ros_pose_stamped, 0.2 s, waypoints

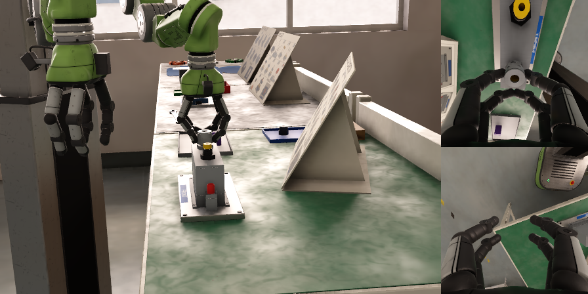R 317 -471 207, 0 1 -100, -11 99 1, 52, tips 18 -34 147, 18 34 146, -18 34 147, -18 -33 146. L 337 -58 126, -4 6 -100, -86 -51 0, 27, tips 18 21 146, 18 -22 146, -18 -7 140, -18 5 140. Base. Camera 843 -1201 412, -37 90 -24, 93 37 -3
right_pose: {position: {x: 0.3167, y: -0.4708, z: 0.2068}, orientation: {x: 0.057, y: -0.998, z: -0.003, w: 0.001}}
right_gripper: {position: 0.0519}
right_thumb: {thumb_x: 0.0184, thumb_y: -0.0337, thumb_z: 0.1468}
right_index: {index_x: 0.0184, index_y: 0.0342, index_z: 0.1464}
right_middle: {middle_x: -0.0184, middle_y: 0.0341, middle_z: 0.1470}
right_ring: {ring_x: -0.0184, ring_y: -0.0334, ring_z: 0.1462}
left_pose: {position: {x: 0.3365, y: -0.0578, z: 0.1255}, orientation: {x: -0.868, y: 0.495, z: 0.032, w: 0.018}}
left_gripper: {position: 0.0271}
left_thumb: {thumb_x: 0.0185, thumb_y: 0.0215, thumb_z: 0.1461}
left_index: {index_x: 0.0184, index_y: -0.0216, index_z: 0.1462}
left_middle: {middle_x: -0.0184, middle_y: -0.0066, middle_z: 0.1404}
left_ring: {ring_x: -0.0184, ring_y: 0.0053, ring_z: 0.1402}
base: {forward: 0.0000, left: 0.0000, turn_left: 0.000}

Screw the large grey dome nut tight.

right_pose: {position: {x: 0.3163, y: -0.4706, z: 0.2068}, orientation: {x: 0.057, y: -0.998, z: -0.003, w: 0.001}}
right_gripper: {position: 0.0518}
right_index: {index_x: 0.0184, index_y: 0.0337, index_z: 0.1471}
right_middle: {middle_x: -0.0184, middle_y: 0.0340, middle_z: 0.1470}
right_ring: {ring_x: -0.0184, ring_y: -0.0338, ring_z: 0.1463}
left_pose: {position: {x: 0.3402, y: -0.0568, z: 0.1269}, orientation: {x: -0.802, y: 0.597, z: 0.026, w: 0.022}}
left_gripper: {position: 0.0126}
left_thumb: {thumb_x: 0.0185, thumb_y: 0.0025, thumb_z: 0.1393}
left_index: {index_x: 0.0184, index_y: 0.0050, index_z: 0.1355}
left_middle: {middle_x: -0.0184, middle_y: 0.0018, middle_z: 0.1375}
left_ring: {ring_x: -0.0184, ring_y: -0.0031, ring_z: 0.1375}
base: {forward: 0.0001, left: 0.0001, turn_left: 0.000}
